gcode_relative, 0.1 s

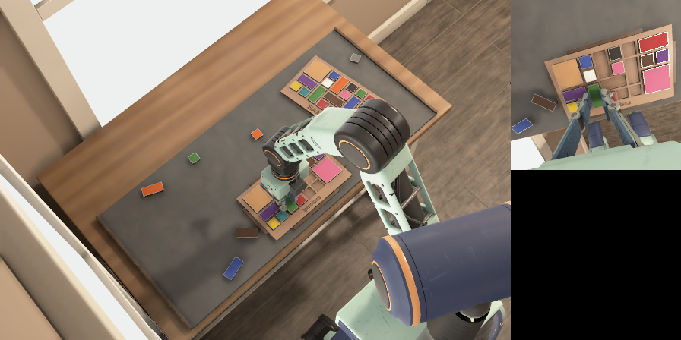R 393 35 47, 0 0 -100, -1 -100 0, 23. Base. Camera -90 438 1547, 36 -24 -90, -66 -75 -7

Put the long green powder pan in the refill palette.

G91 G1 X0.1 Y0.0 Z-0.4 A0.0 B0.0 C0.0 S17.6
